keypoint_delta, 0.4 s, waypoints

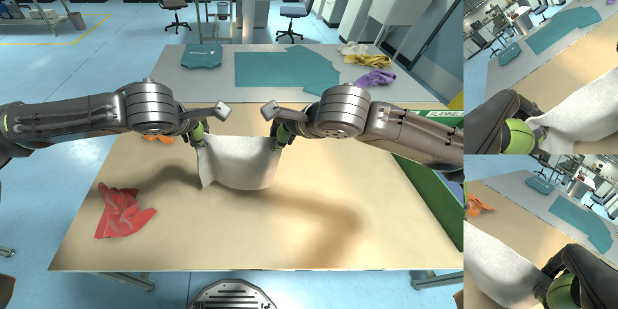R 108 372 340, -19 98 0, -5 -1 100, 0, tips 14 43 122, 16 58 125, 4 57 124, -12 53 121, -28 55 109. L -75 368 343, 12 99 2, -6 2 -100, 0, tips 17 -49 121, 23 -59 127, 3 -53 124, -13 -50 122, -27 -52 109. Base. Head 0 50. Camera 1442, 0 77 64, 100 0 0

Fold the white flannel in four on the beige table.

R500520495503501493504502493t505530483i503480492m500492496r500500500l500500500 L502520495495500489495502498t503474484i496524490m502508496r500500500l500500500
